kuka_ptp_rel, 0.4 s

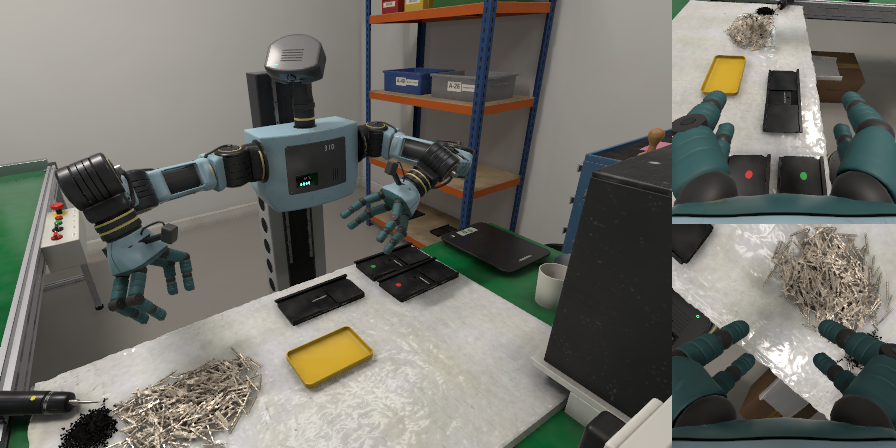R joints 88 75 -63 72 -83 100 -136, 500 -492 113, 24 24 -94, 71 -70 0, 60, tips 19 -38 120, 19 38 120, -19 38 120, -19 -38 120. L joints 81 27 -70 90 114 -54 55, 497 -96 133, 0 -87 -50, -100 -1 3, 110, tips 19 63 131, 19 -63 131, -19 -63 131, -19 63 131. Torso joints 466. Camera 1089 -515 493, -78 46 -43, 52 85 -4

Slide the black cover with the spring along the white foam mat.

END
